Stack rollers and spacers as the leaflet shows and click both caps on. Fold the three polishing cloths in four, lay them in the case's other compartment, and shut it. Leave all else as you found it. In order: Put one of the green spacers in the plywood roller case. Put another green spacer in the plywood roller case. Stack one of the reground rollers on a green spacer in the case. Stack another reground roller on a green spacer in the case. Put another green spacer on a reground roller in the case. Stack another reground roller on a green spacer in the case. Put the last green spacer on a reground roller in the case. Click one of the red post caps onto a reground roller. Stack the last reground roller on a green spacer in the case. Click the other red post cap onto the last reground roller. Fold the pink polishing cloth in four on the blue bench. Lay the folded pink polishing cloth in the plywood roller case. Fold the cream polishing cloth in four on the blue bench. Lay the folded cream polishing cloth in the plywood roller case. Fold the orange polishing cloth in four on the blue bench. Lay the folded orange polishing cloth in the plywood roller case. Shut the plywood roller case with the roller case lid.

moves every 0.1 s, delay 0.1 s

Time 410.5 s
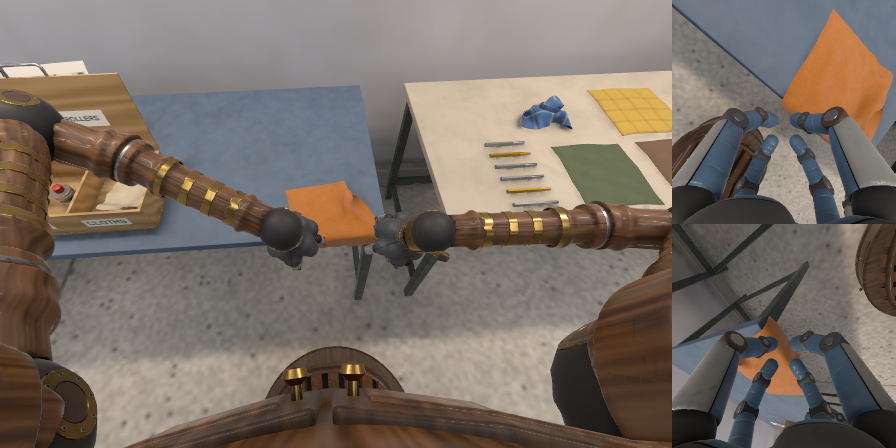C559 R532684345483591539408500460032t500474679i526500679m500526679r474500679e646602306 L473683345500593538499462593032t500526679i526500679m500474679r474500679e381576338

B485500500
hold
hold
hold
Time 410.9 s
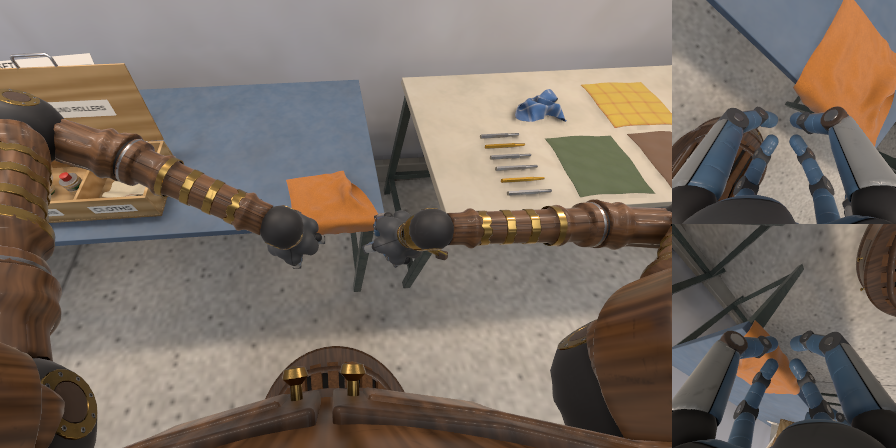C559 R532685346483591539408500460032t500474679i526500679m500526679r474500679e645602307 L473684346499593538499462593032t500526679i526500679m500474679r474500679e381576338

hold
hold
hold
hold
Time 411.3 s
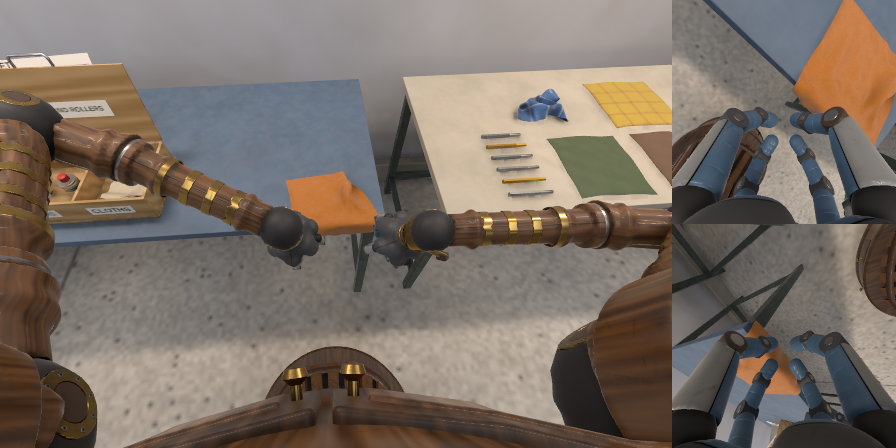C559 R532685345483591538408499460032t500474679i526500679m500526679r474500679e646602305 L473684345500593537499463593032t500526679i526500679m500474679r474500679e381576336

hold
hold
R499500500501499499500t500499500i501500500m500501500r499500500 L500500499501502501500t500501500i501500500m500499500r499500500
R500501501503498498500t500493500i506500500m500507500r494500500 L500501500502504502500t500507500i507500500m500493500r493500500
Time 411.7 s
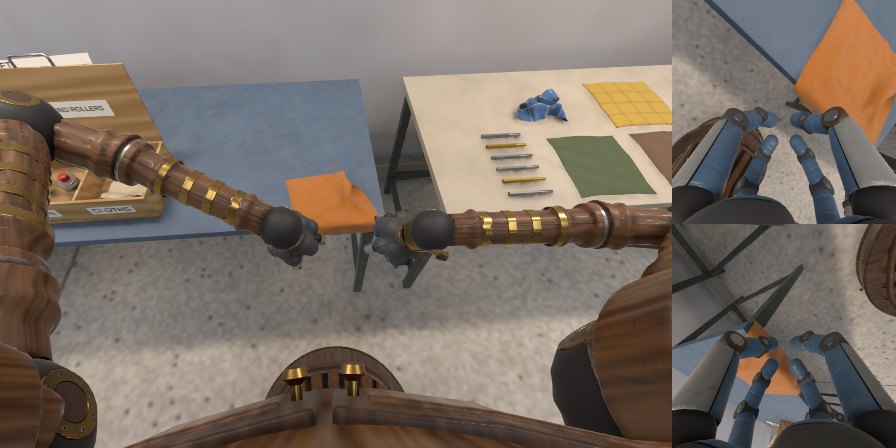C559 R532685345483591538408499460032t500474679i526500679m500526679r474500679e646602305 L473684345499593537499463593032t500526679i526500679m500474679r474500679e381576336

R500503502504497497500t500488500i512500500m500512500r488500500 L500503501503505504500t500512500i512500500m500488500r488500500
R500505503505496496500t500485500i516500500m500516500r485500500 L500505501504507505500t500516500i517500500m500484500r483500500
R500507505506495495500i512500500r488500500 L501507502505509506500r487500500
R499507506507494494500 L501507503506511507500
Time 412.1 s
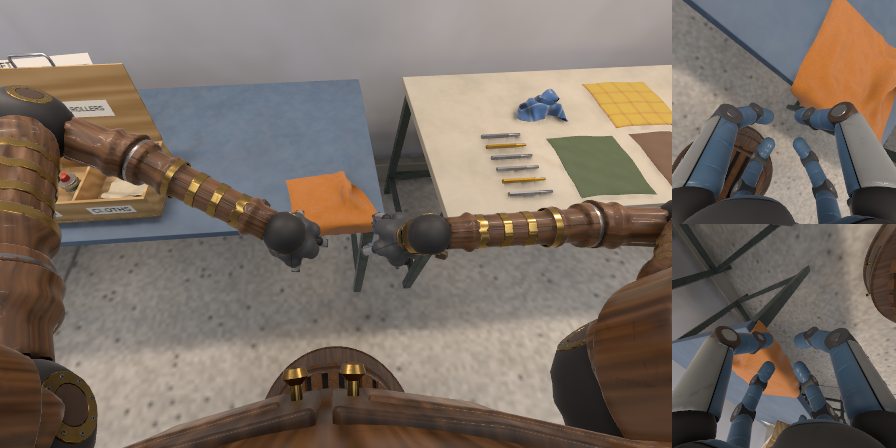C559 R533686347485589543410506456053t500463679i536500679m500536679r464500679e644602307 L473686346498591541509459591054t500537679i536500678m500464679r464500679e384575339

R499507506507494493500 L501507503506512508500r497500500
R500507506508494493500 L501507503506512508500
R500508506508493494500 L501507503506512507500m500499500e521497509
R500508506508493494500 L501508502506512507500
